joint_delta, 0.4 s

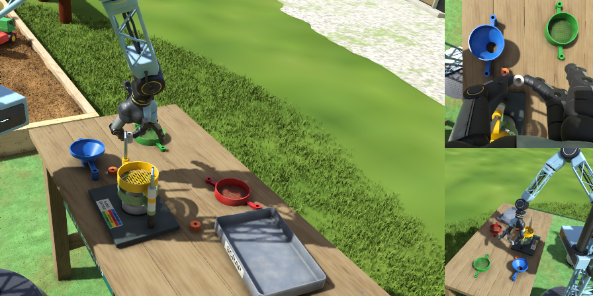R joints -29 47 36 118 0 25 -8, 247 532 914, -40 18 -90, 44 90 -1, 16, tips 0 -22 175, 30 99 175, 0 17 177, -30 100 175. Torso joints 583. Base. Camera 1096 -392 1652, -41 75 -52, 83 54 12

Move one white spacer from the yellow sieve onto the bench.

R413591458448490432525485t500513495i500496501m500481492r500500500 B500500500
